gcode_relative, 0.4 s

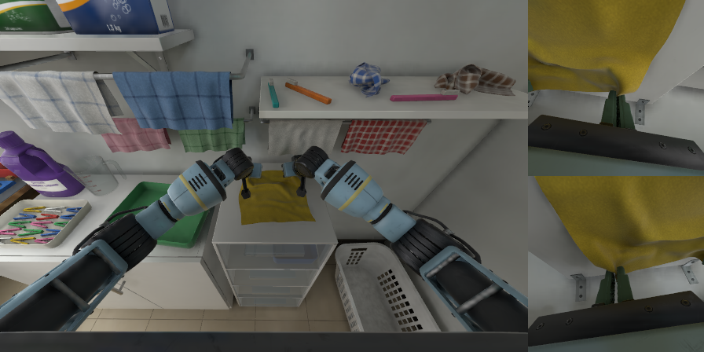R 677 -109 927, 64 13 -76, -20 98 0, 6. L 669 56 927, 64 -9 -76, 14 99 0, 2. Base. Head 0 43. Camera 151 0 1398, 73 0 -68, 0 -100 0

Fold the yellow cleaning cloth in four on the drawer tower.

T1 G91 G1 X-19.1 Y-1.3 Z16.6 A0.1 B-0.7 C0.0 S6.6
T2 G91 G1 X-19.3 Y0.2 Z16.7 A0.0 B-0.9 C-0.3 S0.0
